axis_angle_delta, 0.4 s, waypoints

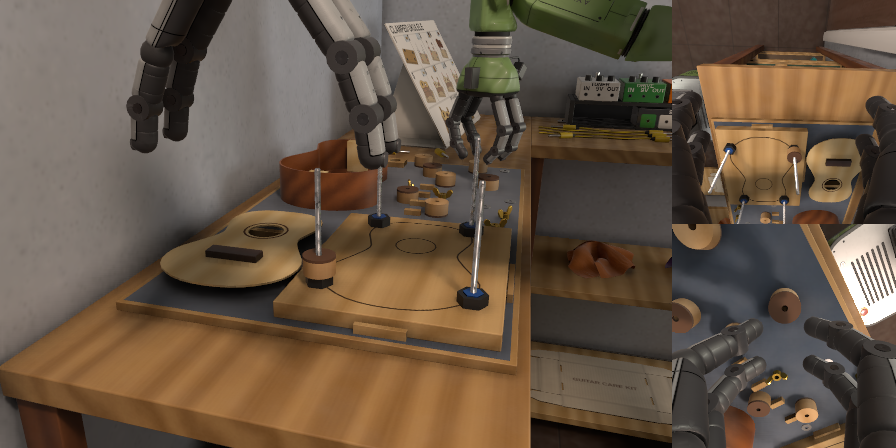R 379 -236 77, 0 1 -100, -85 53 1, 32, tips 18 -24 147, 18 24 146, -18 24 147, -18 -24 147. L 476 394 221, 0 0 -100, 100 1 0, 126, tips 18 74 147, 18 -74 147, -18 -74 147, -18 74 147. Base. Camera 324 726 293, 28 -90 -34, -95 -30 0

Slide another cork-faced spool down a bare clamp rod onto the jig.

right position: -1.2 -1.9 -1.7; rotation: -0.96 0.29 0.03 0.5; thumb: 0.0 -0.1 0.0; index: 0.0 0.0 0.0; middle: 0.0 0.0 0.0; ring: 0.0 0.0 0.0
left position: 0.0 0.0 0.0
base: 0.0 0.0 0.0
